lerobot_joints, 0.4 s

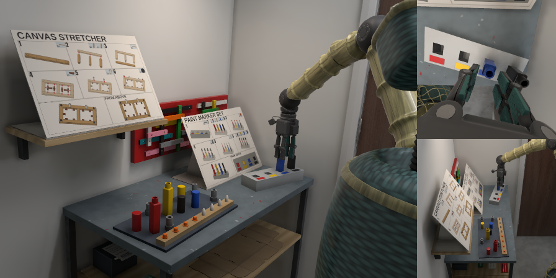R joints 147 20 -17 89 -9 -55 -14, 745 -555 925, -1 0 -100, -9 -100 0, 41. Torso joints 467. Base. Camera -167 715 1368, 71 -65 -25, -66 -75 5
{"j1.pos": 147.5, "j2.pos": 19.9, "j3.pos": -16.6, "j4.pos": 88.7, "j5.pos": -9.0, "j6.pos": -55.0, "j7.pos": -14.3, "grip.pos": 37, "t1.pos": 467.3, "forward.pos": 0.0, "left.pos": 0.0, "turn_left.pos": 0.0}

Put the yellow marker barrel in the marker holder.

{"j1.pos": 150.6, "j2.pos": 16.5, "j3.pos": -14.0, "j4.pos": 90.7, "j5.pos": -9.1, "j6.pos": -57.5, "j7.pos": -15.3, "grip.pos": 37, "t1.pos": 467.2, "forward.pos": 0.1, "left.pos": 0.0, "turn_left.pos": 0.0}
